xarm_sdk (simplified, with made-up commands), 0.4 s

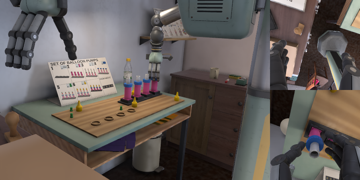R 448 -535 113, -2 -1 -100, -24 97 0, 48, tips 0 -33 145, 23 32 147, 0 32 147, -23 32 147. L 333 353 323, 0 0 -100, 0 -100 0, 126, tips 0 76 145, 23 -74 147, 0 -74 147, -23 -74 147. Base. Camera -74 724 398, 44 -86 -26, -88 -47 5
right.set_servo_cartesian([447.5, -535.0, 112.7, -179.9, -1.3, -165.8])
right.set_gripper_position(323)
right.move_thumb(0.0, -33.3, 145.1)
right.move_index(23.0, 31.6, 147.0)
right.move_middle(0.0, 32.3, 146.8)
right.move_ring(-23.0, 32.1, 146.5)
left.set_servo_cartesian([333.2, 352.8, 323.0, 180.0, 0.1, 0.0])
left.set_gripper_position(850)
left.move_thumb(0.0, 75.7, 144.9)
left.move_index(23.0, -74.1, 146.5)
left.move_middle(0.0, -74.1, 146.5)
left.move_ring(-23.0, -74.1, 146.5)
base.move(0.0, 0.0, 0.0)

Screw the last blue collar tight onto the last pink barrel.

right.set_servo_cartesian([447.4, -534.8, 113.5, -180.4, -1.1, -129.4])
right.set_gripper_position(213)
right.move_thumb(0.0, -23.9, 145.1)
right.move_index(23.0, 22.0, 147.0)
right.move_middle(0.0, 23.0, 146.8)
right.move_ring(-23.0, 23.3, 146.5)
left.set_servo_cartesian([333.2, 352.6, 323.3, 180.0, 0.1, 0.0])
